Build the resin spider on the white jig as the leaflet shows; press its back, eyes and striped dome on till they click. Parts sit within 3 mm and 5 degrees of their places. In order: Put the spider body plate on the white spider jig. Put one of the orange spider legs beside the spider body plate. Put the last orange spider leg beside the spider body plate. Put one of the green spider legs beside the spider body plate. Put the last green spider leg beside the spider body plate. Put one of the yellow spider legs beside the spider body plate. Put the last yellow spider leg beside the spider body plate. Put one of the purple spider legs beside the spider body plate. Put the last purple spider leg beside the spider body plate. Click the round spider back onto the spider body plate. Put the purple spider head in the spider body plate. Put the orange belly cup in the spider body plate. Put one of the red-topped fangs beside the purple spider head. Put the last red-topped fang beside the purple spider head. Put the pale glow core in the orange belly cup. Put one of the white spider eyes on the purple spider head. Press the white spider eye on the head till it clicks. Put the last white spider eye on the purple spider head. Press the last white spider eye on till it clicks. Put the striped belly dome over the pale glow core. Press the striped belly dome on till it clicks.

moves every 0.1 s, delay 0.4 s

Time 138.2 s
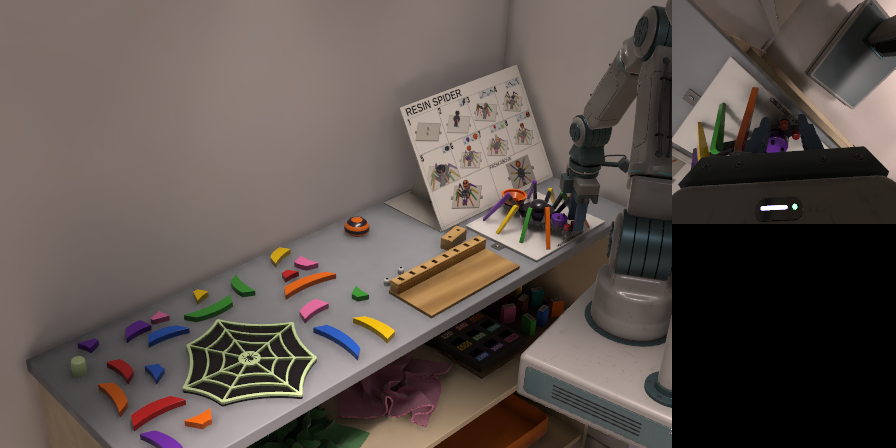C530 R640769715499600501502501400039e652640663

R493461512502524501500
R486465523502531502500
R479474534501536503500
R476482539501537503500
R476487539501535503500
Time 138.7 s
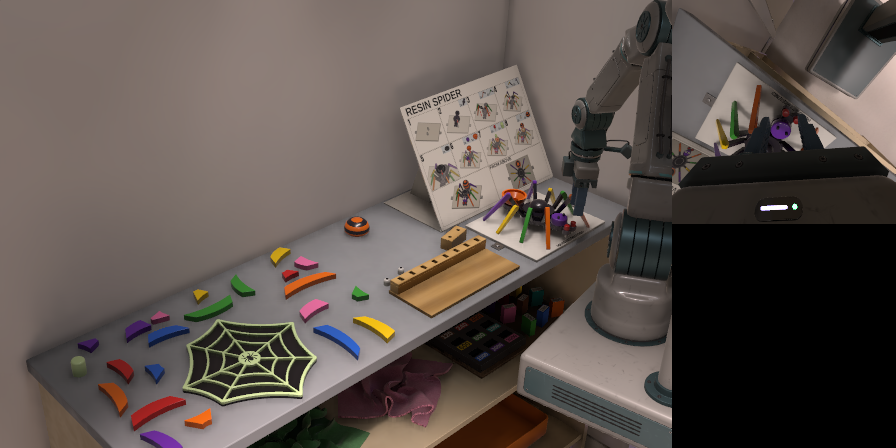C530 R639757716498600502486502401039e650635657

R477489537501532503500
R479491533501527503500
R482493530501523502500
R486501522501517502500
R491510515501513502500
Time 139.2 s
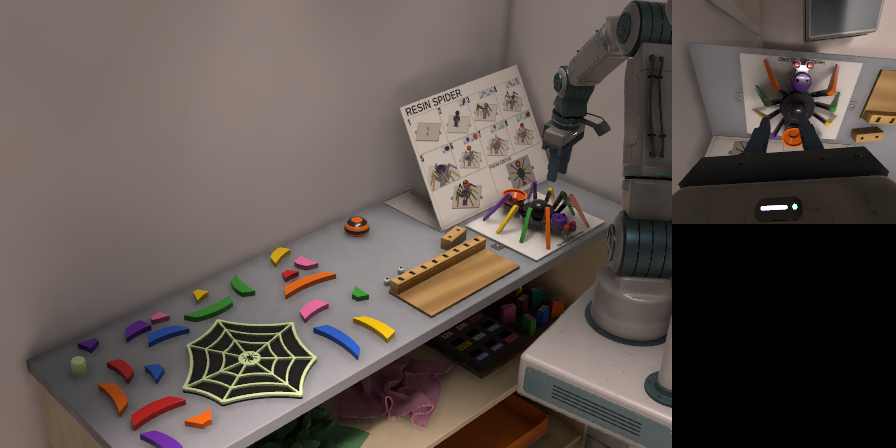C530 R629746734497600506432502427039e642635658

R496513507501508501500
R499511503501505500500
R499506500
R500503499500501500500
hold
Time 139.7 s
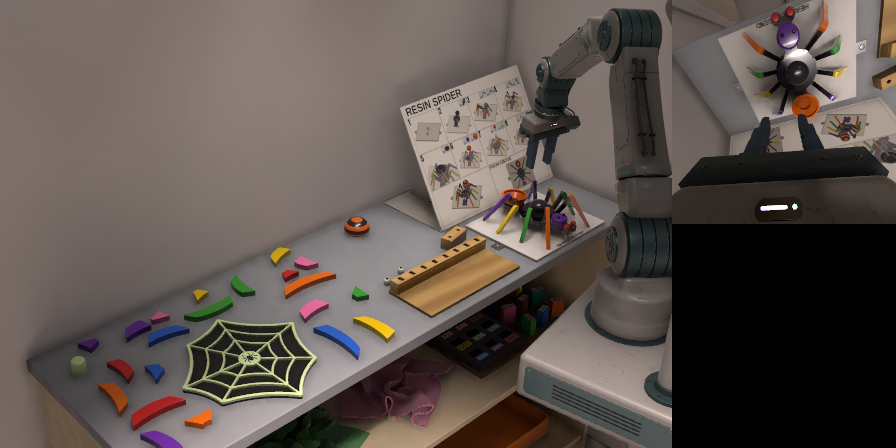C530 R622746746495600508412500453039e636641666

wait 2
B500500501
B500500507
B500500516
B500500528
B500500539
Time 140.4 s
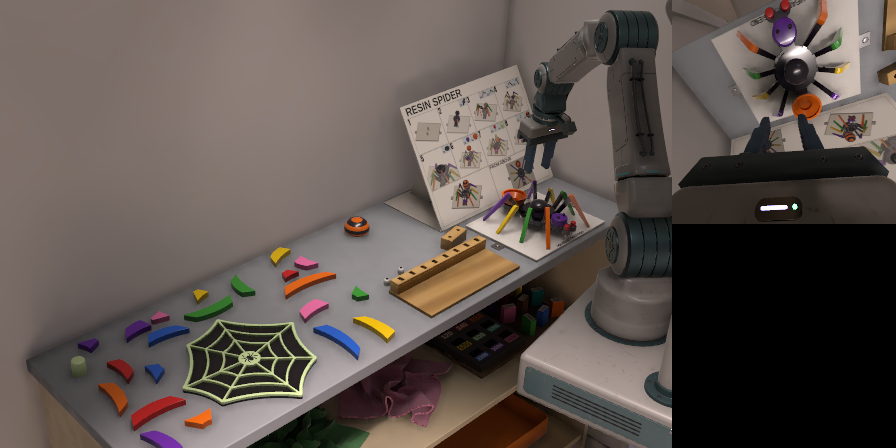C530 R622749746496600509410500456039e635642667

R499500500 B500500548
B500500556
B500500563
R499500499 B500500570
B500500576
